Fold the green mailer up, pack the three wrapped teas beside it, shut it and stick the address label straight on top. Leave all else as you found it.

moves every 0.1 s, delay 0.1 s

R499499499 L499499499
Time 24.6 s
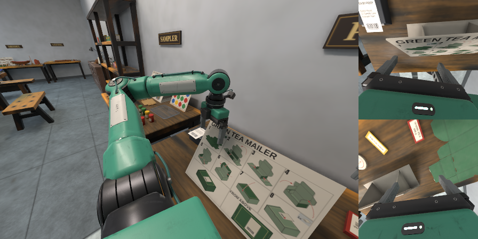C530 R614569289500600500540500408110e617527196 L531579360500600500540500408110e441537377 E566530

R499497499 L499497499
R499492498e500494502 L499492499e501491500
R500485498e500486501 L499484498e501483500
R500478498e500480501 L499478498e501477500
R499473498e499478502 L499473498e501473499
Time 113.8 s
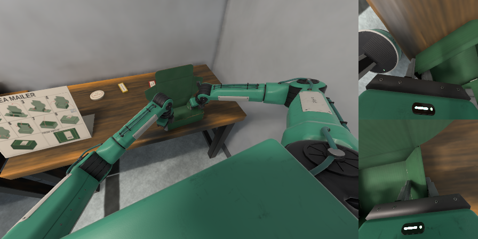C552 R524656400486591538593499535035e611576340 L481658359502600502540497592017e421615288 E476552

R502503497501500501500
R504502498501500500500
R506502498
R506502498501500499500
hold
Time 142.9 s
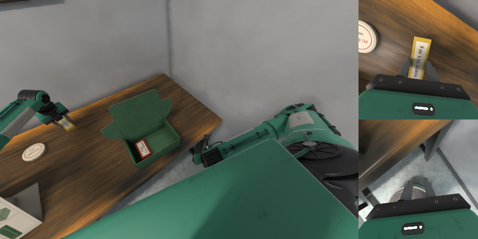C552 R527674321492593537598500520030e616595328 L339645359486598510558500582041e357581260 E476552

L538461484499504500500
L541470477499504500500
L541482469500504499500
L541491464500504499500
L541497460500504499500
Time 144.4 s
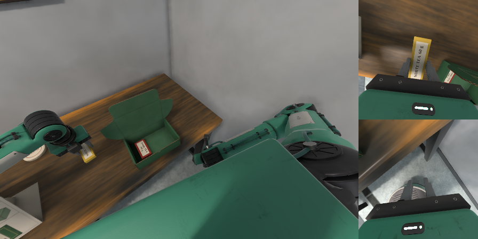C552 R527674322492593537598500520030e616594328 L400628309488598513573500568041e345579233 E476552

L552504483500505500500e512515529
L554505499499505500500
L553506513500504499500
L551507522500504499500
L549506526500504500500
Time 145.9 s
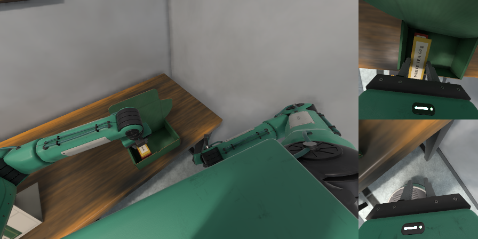C552 R527674321492593537598500520030e616594328 L454634321490598514583500556041e374590278 E476552

L499499499
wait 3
L493517507500501499500
L488536516
L487548515501501500500
L492548510e501516491
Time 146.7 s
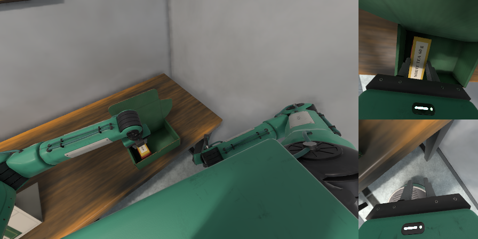C552 R527674321492593537598500520030e616594328 L451644325491599514583500555041e373592276 E476552

L497538504501500500500
L499524500500500500510
L499511499
hold
hold
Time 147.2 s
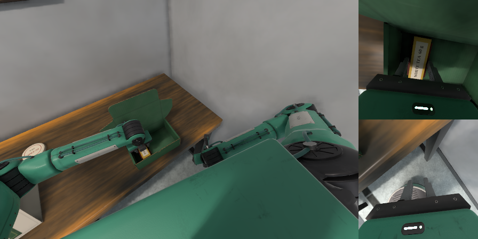C552 R527674321492593537598500520030e616594328 L449658327490599514584500555051e374598273 E476552

L500499499
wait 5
R499499498
hold
hold
hold
L501481497
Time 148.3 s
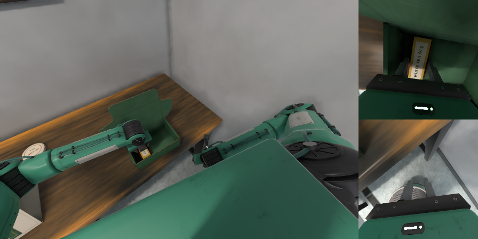C552 R527674321492593537598500520030e616595328 L449658327490598514584500555051e374598273 E476552

L502462495
L503452494e494479508
R500499499 L499455492500500500540
L482464486500497500540
L463473480500493500540
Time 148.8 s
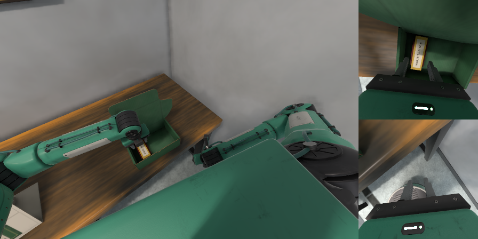C552 R527674321492593537598500520030e615595328 L449640324491598515583500555063e372591275 E476552

L452479476500491500536
L451479475500491500500e465483461
L452479475500491500500e467481459
L452479476499491500500e470481457
L452480476499492500500e473482454
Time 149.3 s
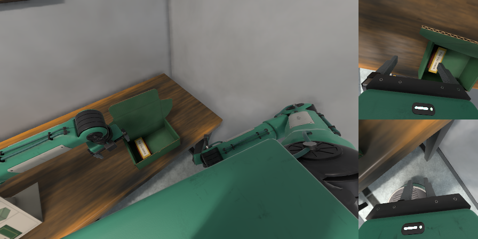C552 R527674321492593537598500520030e616595328 L426628313489598513574499567110e356583258 E476552

L452480477500492500500e476481452
L451482479500491500500e479482451
L449484482500490501500e483481453
L447489488500491501500
L445494496500491500500
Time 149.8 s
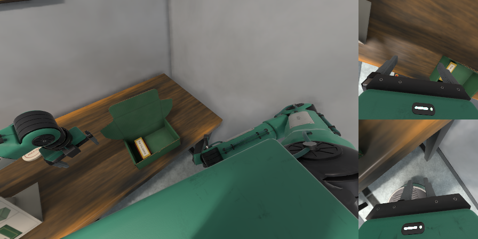C552 R527674321492593537598500520030e616595328 L400620303487598511562499578110e344574233 E476552

L444500503499491500500
L445504508500491500500
L446507512500491500500
L447508513500491500500
L447508514500491501500
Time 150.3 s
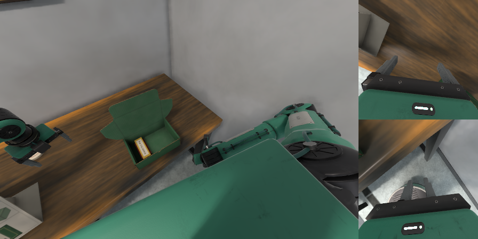C552 R527674321492593537598500520030e616595329 L371621307486599508549500587110e341570217 E476552

L447508515501491501500e500499502
L447509515501491501500e500499505
L447508514501491501500e501501509
L447509514500492500500e501502511
L447509514500492500500
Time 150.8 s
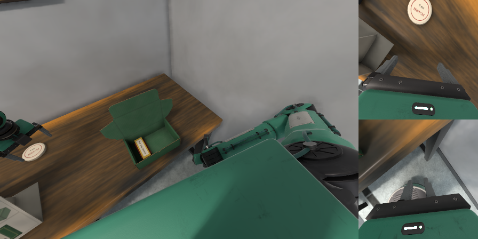C552 R527674321493593537598500520030e616595328 L343626314484599506534500594110e341570218 E476552

L447508515500491501500
L448508516501491501500
L448508515501492501500
L449508514500492501500
L456507513500493501500
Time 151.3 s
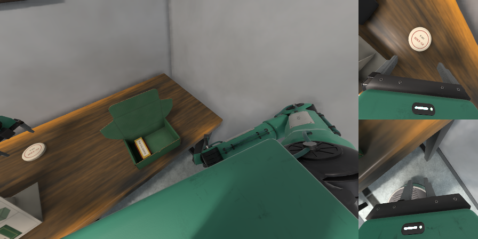C552 R527674321492593537598500520030e616595328 L315631321484599503519500598110e342571227 E476552

L467505511501494501500
L482502506
hold
hold
L502498500500500500500
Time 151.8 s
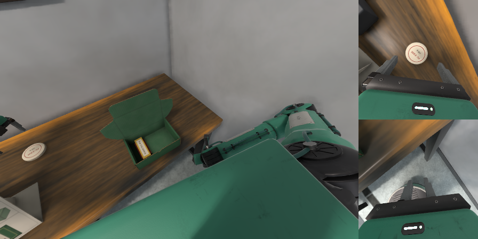C552 R527674321493593537598500520030e616595328 L303633325483599502513500599110e344573236 E476552

L501499500
hold
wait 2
R501499500 L502498500
hold
L502498500
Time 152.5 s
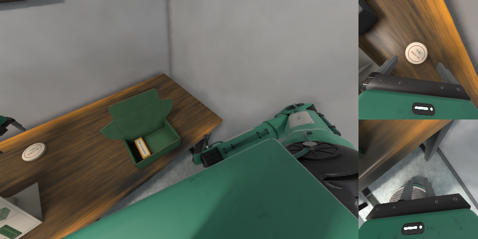C552 R527674321493593537598500520030e616594328 L303633325483599502513500599110e344573236 E476552

R501500499
hold
L501499499
Le499492504
Le498485503
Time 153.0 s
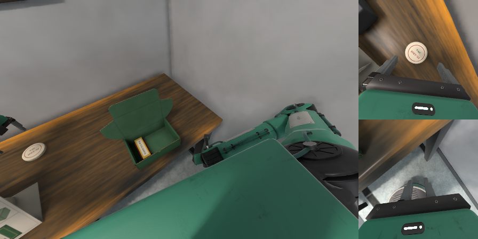C552 R527674321492593537598500520030e616594328 L303633325483599502513500599110e344573236 E476552

L501498500e498480503
Le498478505
Le499478505
Le500479505
R501499500 Le500481508
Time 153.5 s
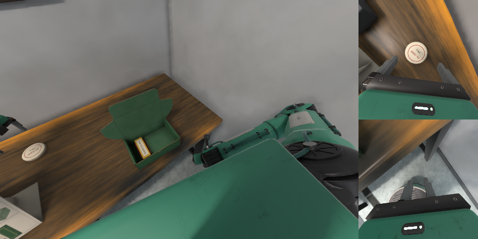C552 R527674321493593537598500520030e616595328 L303633325483599502513500599110e343563237 E476552

Le501479509
L502499500e501479508
Re499498500 Le503479509
Le504480510
Le505479511
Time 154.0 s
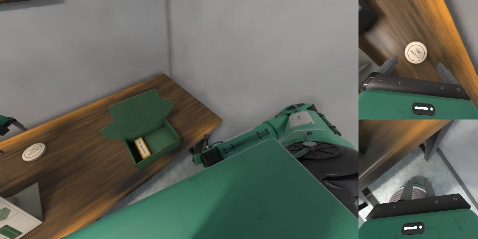C552 R528674321493593537598500520030e616594328 L303634325483599502512500599110e343552240 E476552

Le505482511
Le506482513
Le507481515
L502499499e508481516
Le507486513
